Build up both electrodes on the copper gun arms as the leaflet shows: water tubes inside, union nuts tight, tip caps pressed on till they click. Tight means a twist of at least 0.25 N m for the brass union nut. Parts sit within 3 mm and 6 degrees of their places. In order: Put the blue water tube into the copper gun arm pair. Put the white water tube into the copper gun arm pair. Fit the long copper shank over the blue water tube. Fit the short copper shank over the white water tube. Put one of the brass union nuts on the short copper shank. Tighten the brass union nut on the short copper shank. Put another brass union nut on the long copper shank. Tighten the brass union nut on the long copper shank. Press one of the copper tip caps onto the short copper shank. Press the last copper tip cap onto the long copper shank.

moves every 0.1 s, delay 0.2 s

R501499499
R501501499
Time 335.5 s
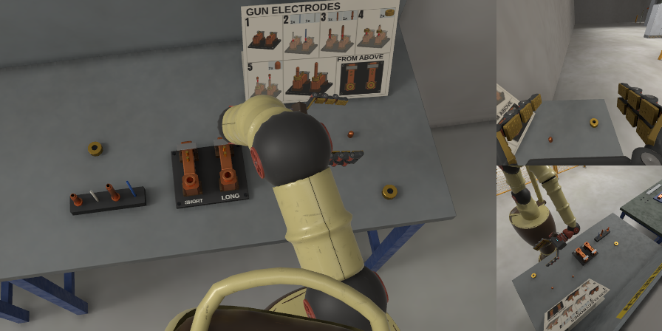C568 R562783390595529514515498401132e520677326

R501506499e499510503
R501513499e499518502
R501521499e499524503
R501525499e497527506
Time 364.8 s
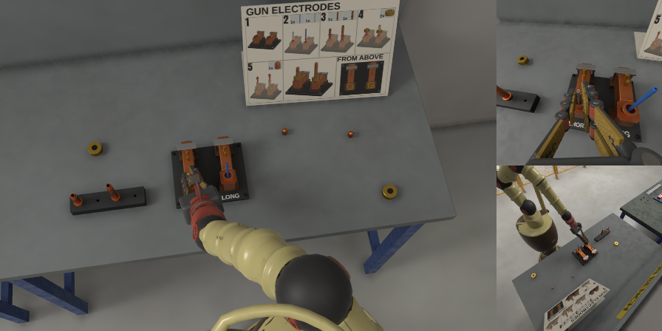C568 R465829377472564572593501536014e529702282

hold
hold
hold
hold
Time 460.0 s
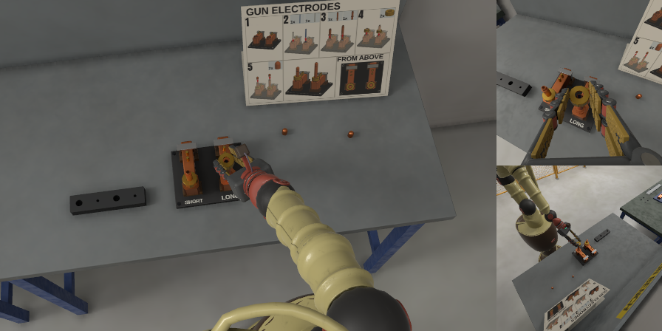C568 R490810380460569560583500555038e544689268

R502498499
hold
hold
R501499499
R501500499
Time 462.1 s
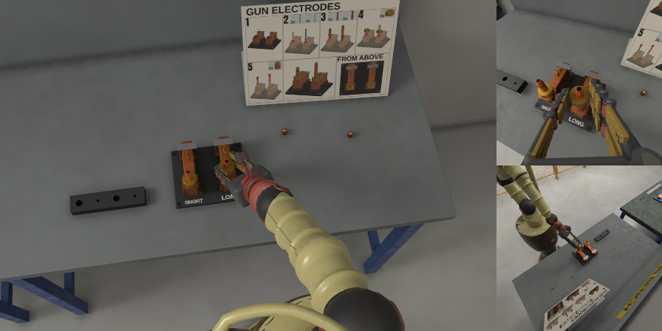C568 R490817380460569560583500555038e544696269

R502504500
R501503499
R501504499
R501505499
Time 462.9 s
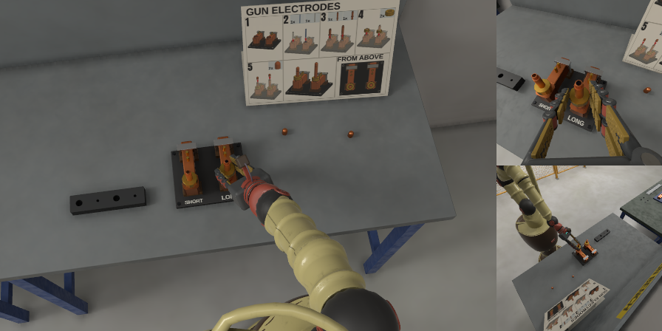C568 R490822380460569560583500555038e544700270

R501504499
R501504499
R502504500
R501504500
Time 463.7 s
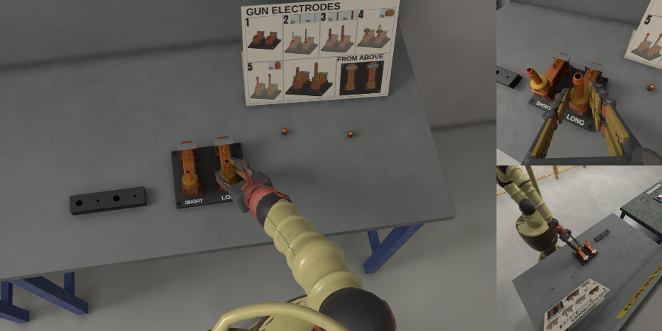C568 R490827380460569560583500555038e543704271

R501503499
R501501499
R501498499
hold
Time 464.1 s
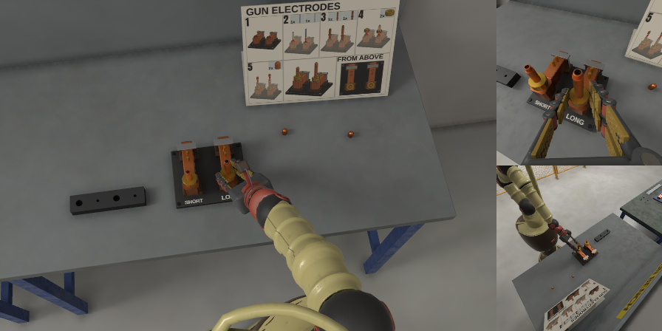C568 R490829380460569561583499555038e544706271

hold
hold
hold
hold
R501498499500500500532
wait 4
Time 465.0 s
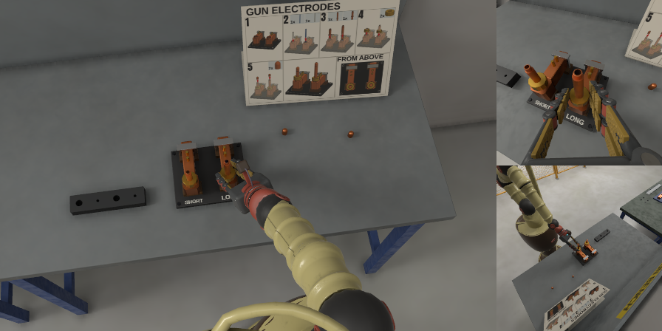C568 R490829380460569560583499555038e543706271

hold
hold
hold
hold
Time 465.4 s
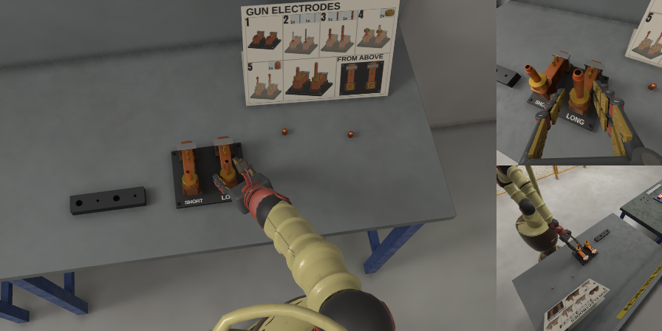C568 R490829380461569560583499555058e543706271

hold
hold
R501499500498498498500
R501499500495496497500
R500500502492494495500
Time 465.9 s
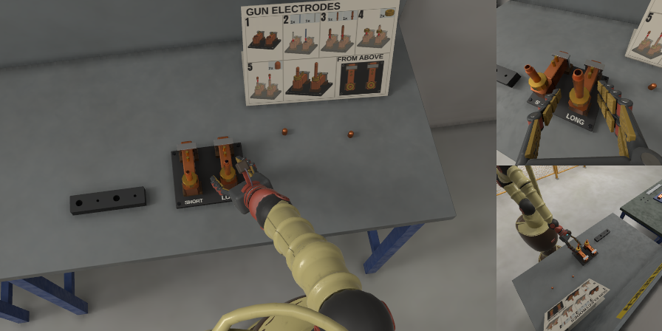C568 R490829380461569560583499555070e543706271

R500500502491493494500
R500500502491493494500
R500500500492493494500
R500500500492493494500
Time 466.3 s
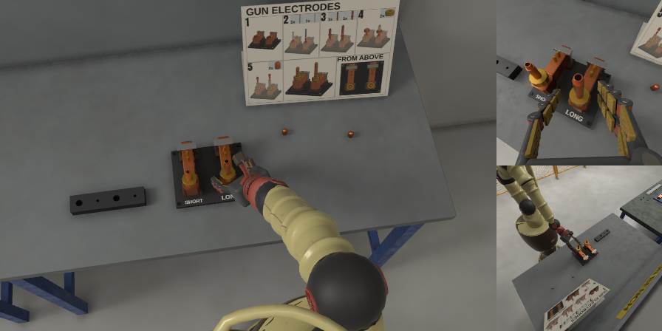C568 R490829381462577551579499561070e539694284

R500499500492493493500
R500500501492493493500
R500501501492493493500e490491527
R500501500492493493500
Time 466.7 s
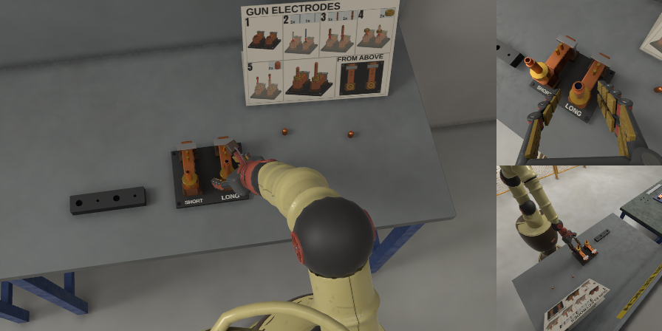C568 R490829381465586538573499569070e533683300

R500499499493492492500
R500501499492492491500
R499501500491493490500
R500500500490495488500
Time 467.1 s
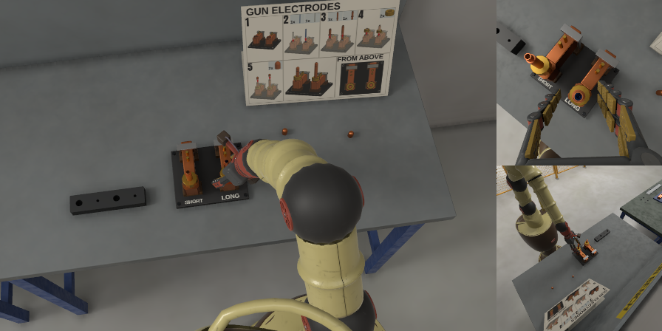C568 R490830381471593525565500576070e529680309

R501500500490497486500
R502500500490499486500
R501499500492500488500
R501499499494499491500
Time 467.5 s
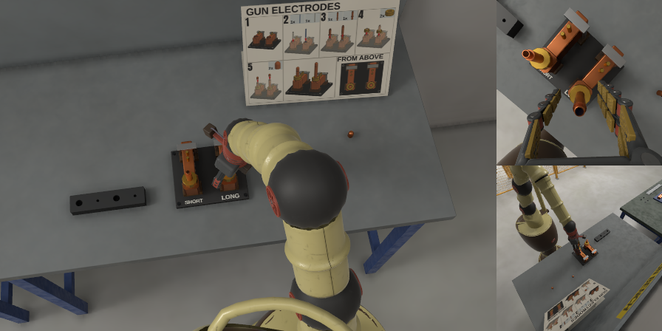C568 R489831382486599510559500581070e524681314

R501499499497483495500
R501498499499462498500
R501498499500450500500
R501498499500447500500
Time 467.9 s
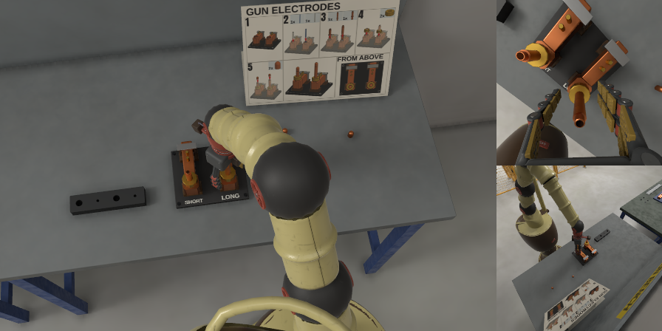C568 R489831382500600501552499586070e520684318

R502499499500447500500
R501499499500447500500
R501498499499447500500
R501498500500446500500
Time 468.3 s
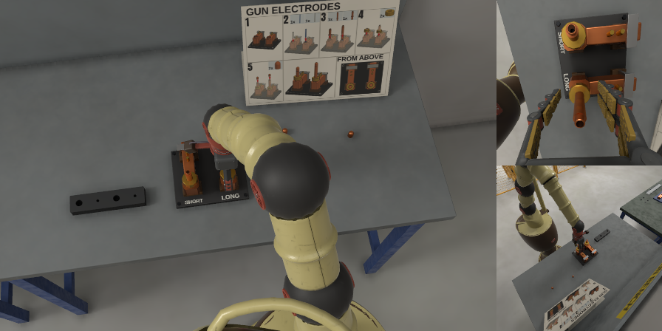C568 R489831382500600501480499598070e520684318

R502498500500446500500
R502499499500447500500
R501499499500447500500
R501499500500447500500
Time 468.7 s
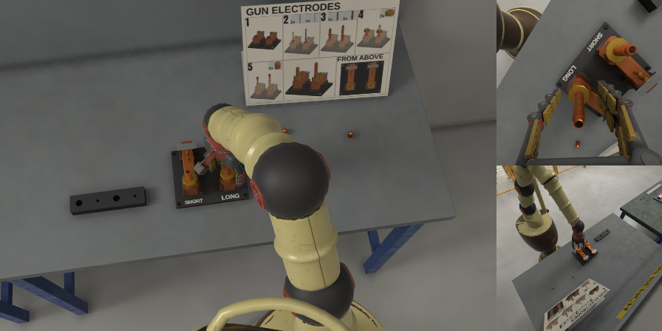C568 R489831382500600500417500555070e520684318

R501498500500447500500
R501498499500448500500
R501498499500464500500
R501499499500485500500
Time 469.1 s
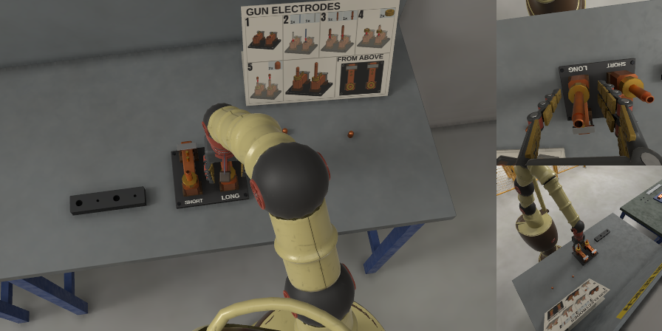C568 R489831382500600500402500481070e520685318

hold
hold
R502498500500500500460
R502498501500500500460
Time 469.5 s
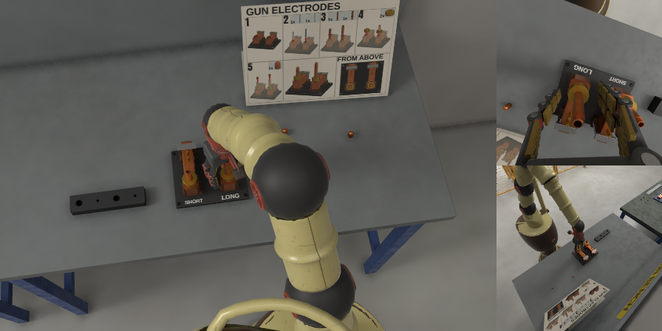C568 R489831382501600500413500451070e520685318

R501499501500500500460
R501499500500504500500
R501499499500521501464
R501498499500540501500
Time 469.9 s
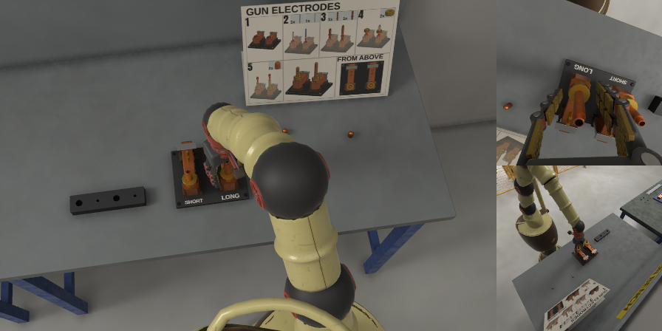C568 R489831382501600500413501451061e520685318

R502498499500549500500
R501498499500551500500
R501498499500552500500
R500498499500552500500
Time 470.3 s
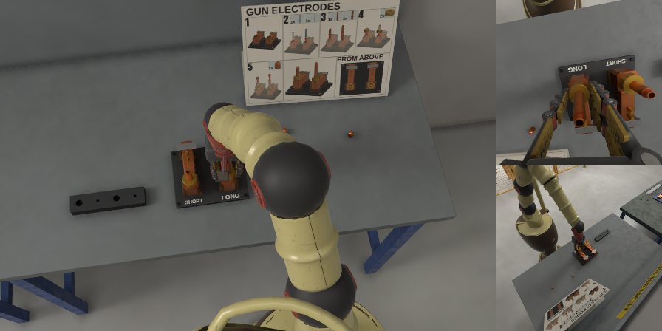C568 R489831382500600500400500505039e520685318

R500498499500551500500
R500498499501551500500
R500498500501552500500
R500498500500552500500
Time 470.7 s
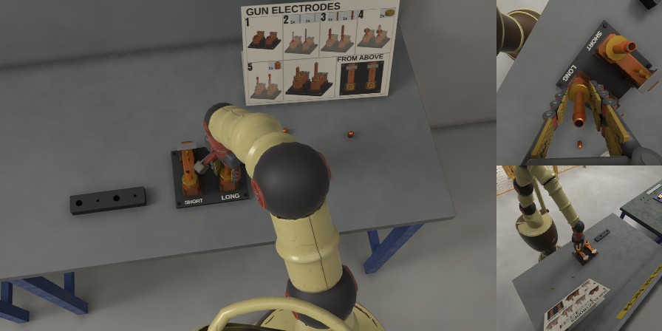C568 R490831382500600500430500572038e520685318

R500498500500551501500
R500498500500551500500
R500498500500552500500
R500498500501552500500
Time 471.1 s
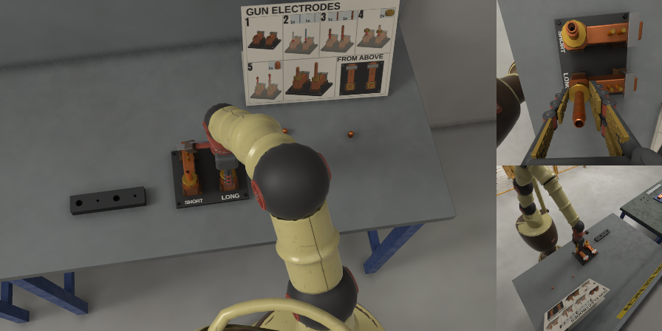C568 R490831382500600500497500600038e520685318

R500498500501551500500
R500498500501548500500
R500498501501531500500
R500498501501512500500
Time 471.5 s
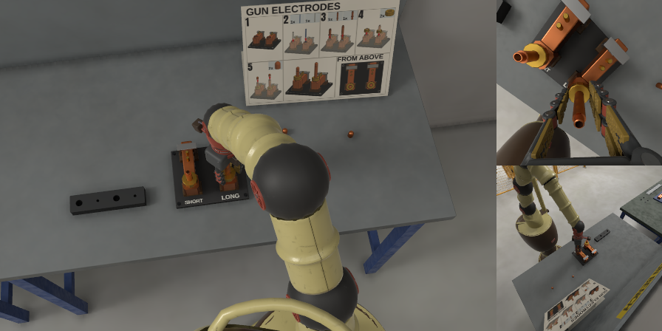C568 R490831382501600500566500575038e520685318

hold
hold
R500498501501500500512
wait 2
R500498501501499500500
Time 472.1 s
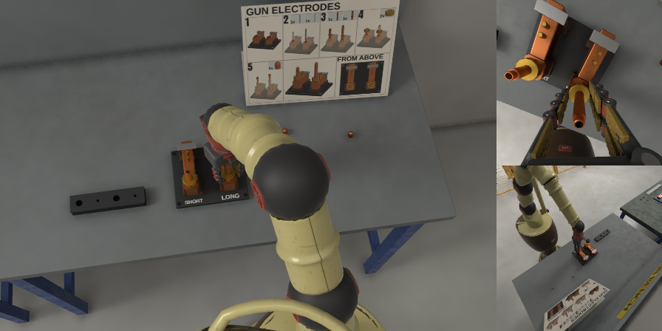C568 R489831382501600500579500561038e520685318

hold
hold
R502498499500496500500
R502498499500478500500
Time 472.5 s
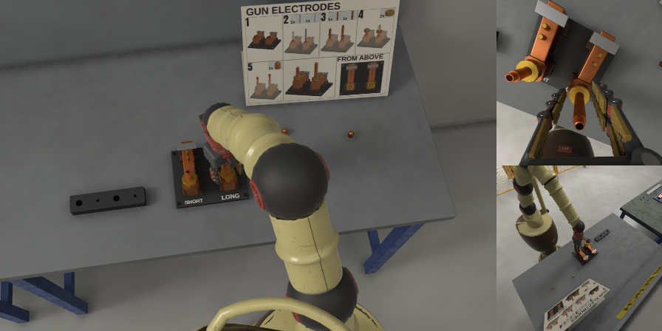C568 R489831382501600500579499561050e520685318

R502499499500459500500
R501499499500448500500
R501498500500446501500
R501498500500446501500
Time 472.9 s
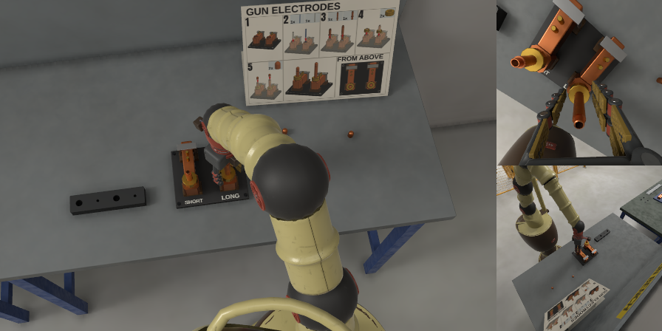C568 R489831382501600500557499582050e520685318

R502498499500446500500
R501499499500446500500
R501499499500446500500
R501499499500447500500
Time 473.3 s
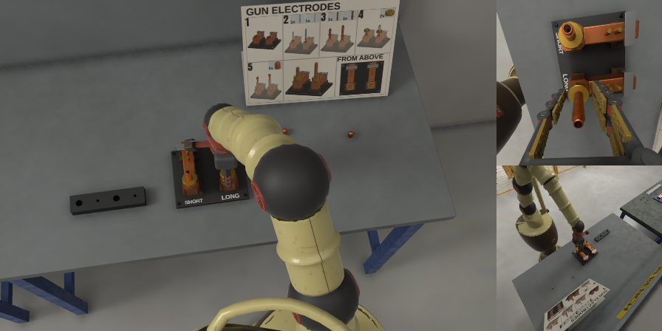C568 R489831382500600501482499598050e520685317

R501498499500447500500
R501498500499446500500
R502498500499446500500
R502499499500446500500
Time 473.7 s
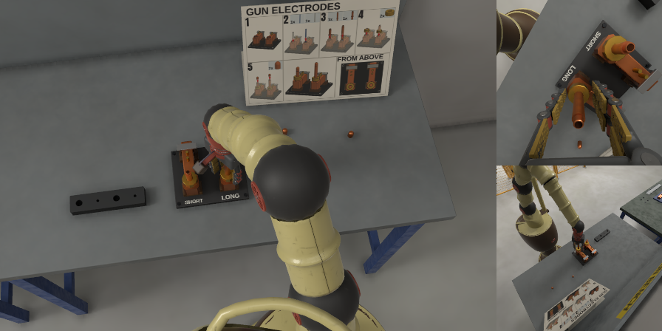C568 R489831382500600501418500558050e520685317

R501499499500446500500
R501499499500446500500
R501498500500446500500
R501498500500447500500
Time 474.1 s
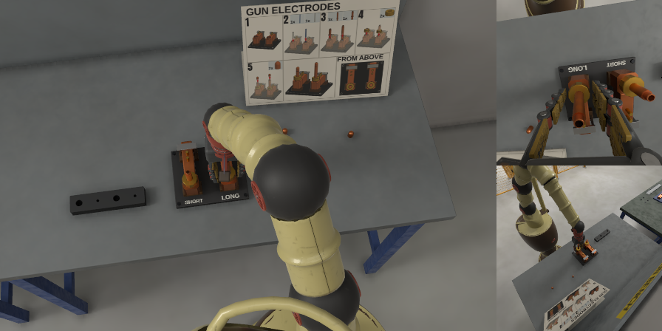C568 R489831382500600500401500483050e520686318

R501498500500447500500
R502498499500446501500
R502498499500446501500
R502499499500446500500
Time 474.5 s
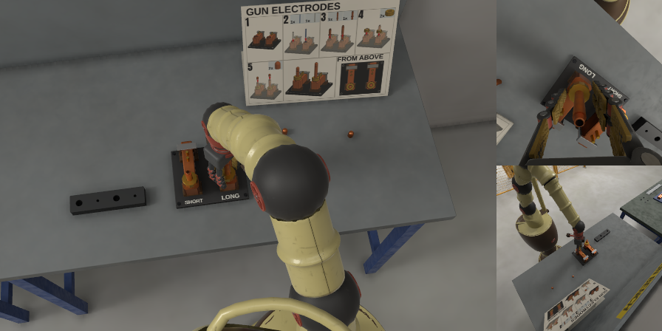C568 R489831382501600500441500419050e520686318

R501499499500446500500
R500499499500446500500
R501498499500446500500
R501499499500446500500
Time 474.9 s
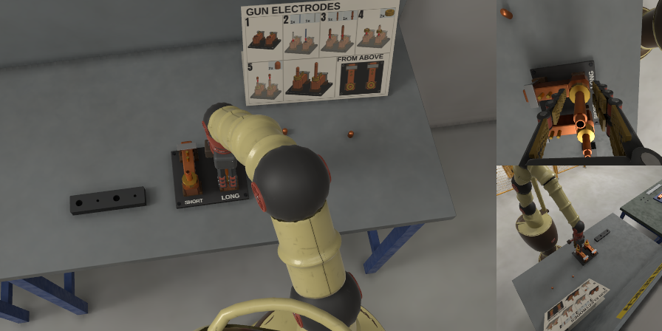C568 R489831382501600500516500401050e520686318

R502498500500447500500
R501498500500447500500
R501498500500446500500
R501499499500446501500
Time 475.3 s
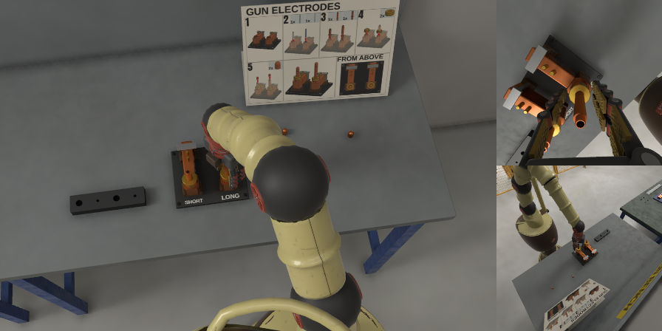C568 R489831382501600500581499441050e520686317

R501499499500450501500
R502498499500468500500
hold
R501498500500498500500
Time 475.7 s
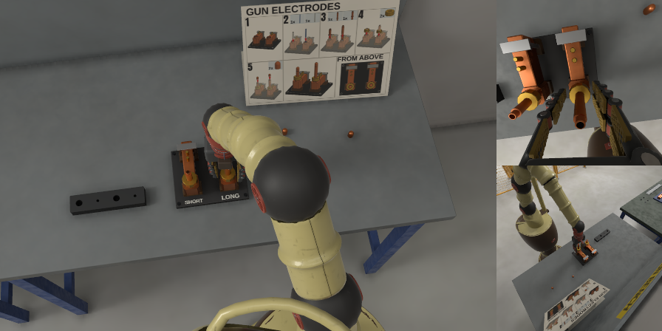C568 R489831382500600500599500513050e520686317

hold
hold
R501499499500500500478
hold
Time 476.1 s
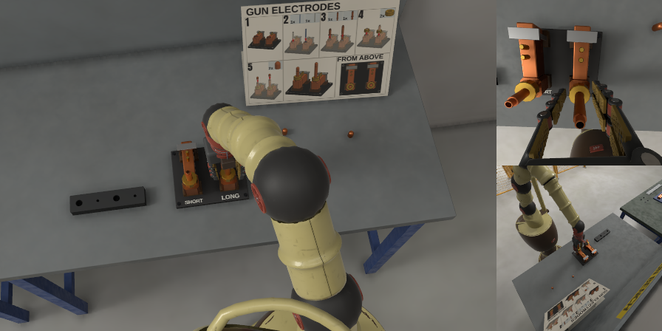C568 R489831382501600500597499525050e520686317

hold
hold
hold
hold
hold
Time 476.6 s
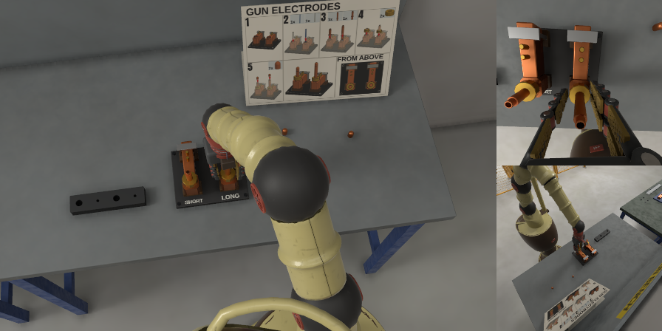C568 R489831382501600500597499525039e520686317

hold
hold
hold
R501498499500504500500
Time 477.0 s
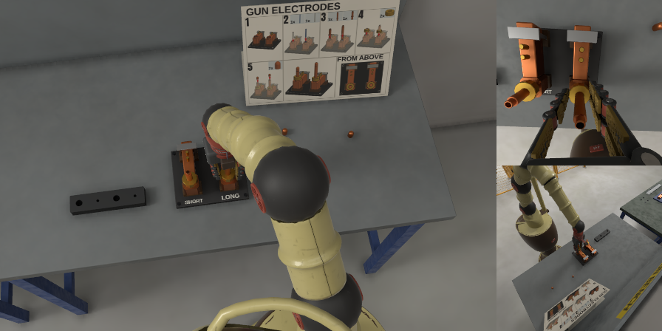C568 R489831382501600500597499525038e520686317

R501498499500522500500
R501498499500542500500
R501498499500552500500
R501498499500554500500
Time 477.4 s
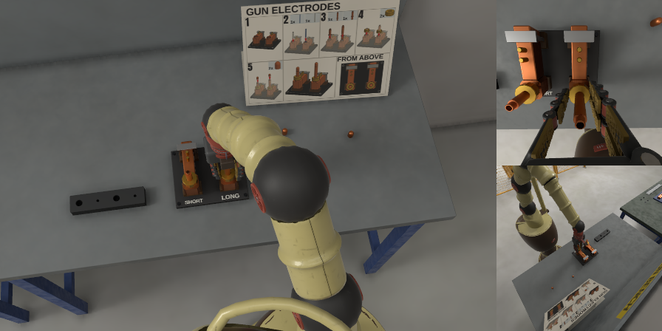C568 R489831382501600500598499520038e520686317

R501498499501554500500
R501498499501554500500
R501498499500554500500
R501498499500554501500
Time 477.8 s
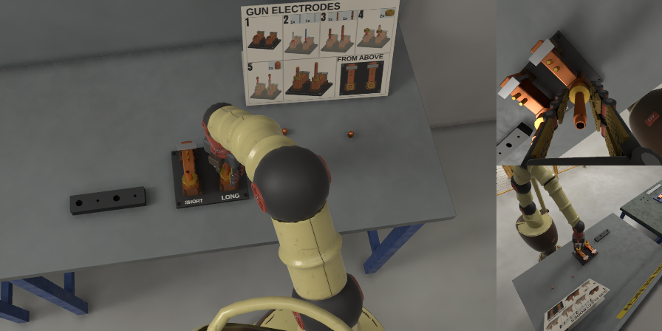C568 R489831382501600500580499440038e520686317

R500498499500554500500
R500498499500554500500
R500498499501554500500
R500498500501554500500
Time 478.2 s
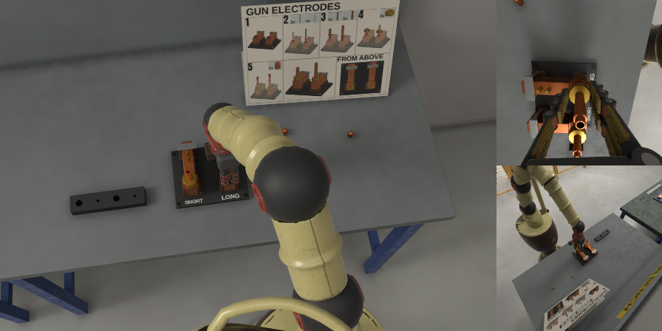C568 R490831382501600500515499401038e520686317

R500498500501554500500
R500498500501554500500
R500498500501554500500
R500498500501554500500
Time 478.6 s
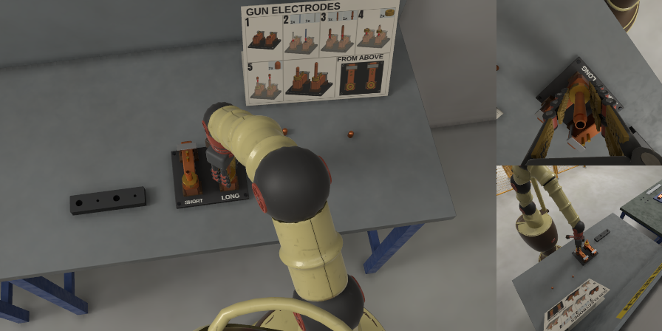C568 R490831382501600499441500419038e520687317

R500498500501553500500
R500498500501553499500
R500498501501554499500
R500498501501554499500
